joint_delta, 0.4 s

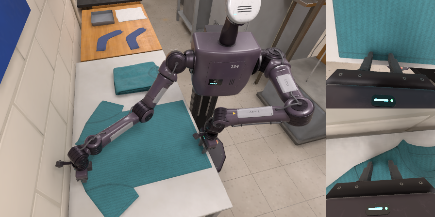R joints 29 32 36 55 -2 -87 32, 469 -688 19, 5 -17 -98, -97 -25 0, 41. L joints 89 4 -113 108 -60 -13 115, 316 -77 18, 4 -16 -99, -97 -24 0, 40. Torso joints 768. Base. Camera 849 -289 987, -65 0 -76, 1 100 -1

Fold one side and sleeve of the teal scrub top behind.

R501500499492501508500500 L498500498498502499498500 B500500500
